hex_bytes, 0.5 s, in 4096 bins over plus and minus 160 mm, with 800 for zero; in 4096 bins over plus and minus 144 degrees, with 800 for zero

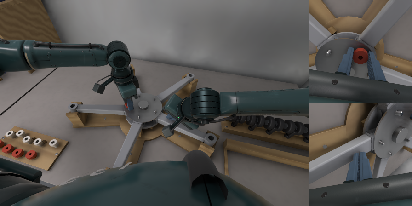R 59 425 305, -26 85 45, -80 -45 39, 2. L -99 425 365, 1 100 0, -44 0 90, 29. Base. Head 15 49. Camera 527, 0 75 66, 100 0 0

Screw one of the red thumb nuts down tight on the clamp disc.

800800800800800800F0E7FA807805802802AF5CFB800800800800800
